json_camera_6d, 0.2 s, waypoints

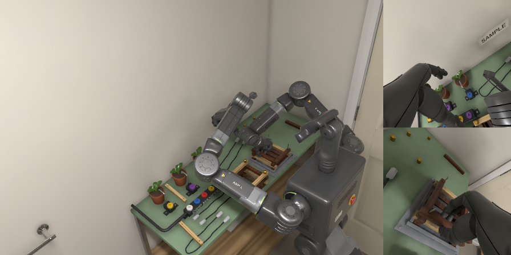R 358 130 1871, 16 78 61, 71 -52 48, 15, tips 14 31 125, 24 60 126, 6 61 126, -10 42 56, -22 41 51. L 156 3 1654, 10 77 63, 71 39 -59, 96, tips 15 12 123, 23 -106 124, 6 -106 125, -10 -40 66, -21 -39 60. Base. Camera 1391, -10 -77 -63
{"right": {"position": [0.358, 0.130, 1.871], "rotation": [-0.687, -0.352, 0.635, 0.708, -0.519, 0.479], "gripper": 0.015, "thumb": [0.014, 0.031, 0.125], "index": [0.024, 0.060, 0.126], "middle": [0.006, 0.061, 0.126], "ring": [-0.010, 0.042, 0.056], "little": [-0.022, 0.041, 0.051]}, "left": {"position": [0.156, 0.003, 1.654], "rotation": [0.700, -0.504, 0.506, 0.707, 0.392, -0.589], "gripper": 0.096, "thumb": [0.015, 0.012, 0.123], "index": [0.023, -0.106, 0.124], "middle": [0.006, -0.106, 0.125], "ring": [-0.010, -0.040, 0.066], "little": [-0.021, -0.039, 0.060]}, "base": [0.000, 0.000, 0.000]}

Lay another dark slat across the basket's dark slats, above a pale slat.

{"right": {"position": [0.358, 0.132, 1.872], "rotation": [-0.687, -0.352, 0.635, 0.708, -0.518, 0.479], "gripper": 0.018, "thumb": [0.014, 0.029, 0.125], "index": [0.024, 0.063, 0.126], "middle": [0.006, 0.063, 0.126], "ring": [-0.010, 0.042, 0.056], "little": [-0.021, 0.040, 0.051]}, "left": {"position": [0.156, 0.003, 1.653], "rotation": [0.700, -0.504, 0.506, 0.707, 0.392, -0.588], "gripper": 0.096, "thumb": [0.015, 0.012, 0.123], "index": [0.023, -0.106, 0.124], "middle": [0.006, -0.106, 0.125], "ring": [-0.010, -0.040, 0.066], "little": [-0.021, -0.039, 0.060]}, "base": [0.000, 0.000, 0.000]}
